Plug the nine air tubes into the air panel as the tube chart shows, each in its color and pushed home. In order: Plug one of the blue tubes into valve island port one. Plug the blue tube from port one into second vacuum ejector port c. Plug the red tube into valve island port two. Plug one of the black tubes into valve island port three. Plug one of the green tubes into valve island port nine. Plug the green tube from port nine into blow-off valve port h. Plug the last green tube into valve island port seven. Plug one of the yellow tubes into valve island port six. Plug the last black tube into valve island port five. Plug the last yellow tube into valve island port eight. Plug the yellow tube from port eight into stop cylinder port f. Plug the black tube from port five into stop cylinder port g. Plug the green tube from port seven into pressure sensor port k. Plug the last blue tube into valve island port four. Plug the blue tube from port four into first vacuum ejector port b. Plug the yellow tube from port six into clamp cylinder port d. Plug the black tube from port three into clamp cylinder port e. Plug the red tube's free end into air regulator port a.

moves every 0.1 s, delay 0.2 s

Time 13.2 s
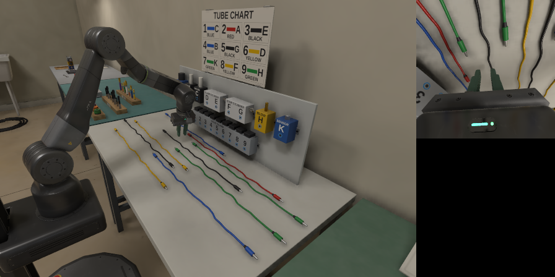C526 R464626519486596526412500453022e413514457

R480500553505502503500
R481500553505502503500
R480501553505501502500
R481501553505501502500
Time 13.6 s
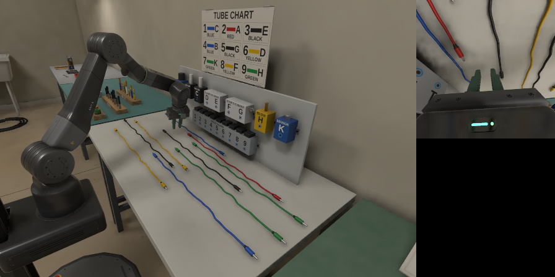C526 R455626542483593533411500455022e410518467

R481500553506502502500
R482500553506502502500
R482500553505501502500
R482501553505501502500
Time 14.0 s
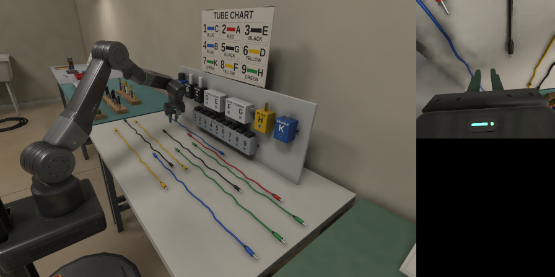C526 R446627566481590540410500457022e407526477

R481501553506502502500
R482500553506502502500
R483500552505502502500
R484500547505501502500
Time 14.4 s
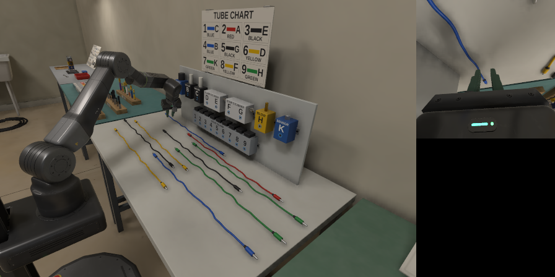C526 R437627589479586546409500459022e404536489

R486500540505501501500
R491499527504501501500
R495499516
R498498507
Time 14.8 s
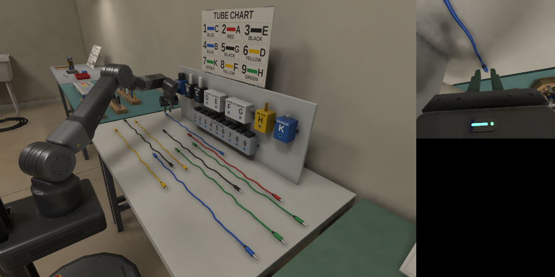C526 R430628609478583552408500460022e401549499

hold
hold
hold
hold
hold
